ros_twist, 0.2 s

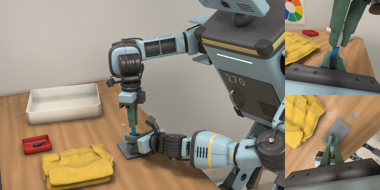R 529 -120 119, 0 -1 -100, -81 -58 0, 13. L 533 -138 61, 19 -97 -13, -98 -20 0, 14. Base. Camera 1291 1120 739, -51 -79 -34, -82 56 -6

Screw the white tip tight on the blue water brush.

right_twist: {linear: {x: 0.000, y: -0.003, z: -0.001}, angular: {x: 0.02, y: -0.01, z: -2.05}}
right_gripper: {position: 0.000}
left_twist: {linear: {x: 0.000, y: 0.000, z: 0.000}, angular: {x: 0.00, y: 0.00, z: 0.00}}
left_gripper: {position: 0.000}
cmd_vel: {linear: {x: 0.000, y: 0.000}, angular: {z: 0.00}}
